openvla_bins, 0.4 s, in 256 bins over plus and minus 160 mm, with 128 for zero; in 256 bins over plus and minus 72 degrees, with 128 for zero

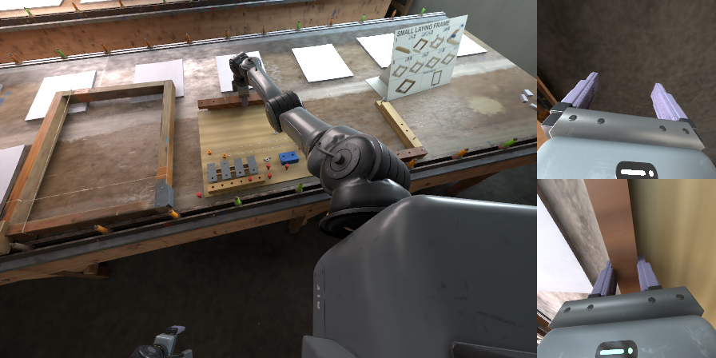R -119 -388 985, -4 28 96, 17 95 -27, 37. L -316 569 679, 0 50 87, -12 86 -49, 94. Base. Head -83 60. Camera 1489, 0 -50 -87

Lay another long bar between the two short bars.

155 92 82 126 134 148 67 128 128 128 128 128 128 255 128 128 128 128 128
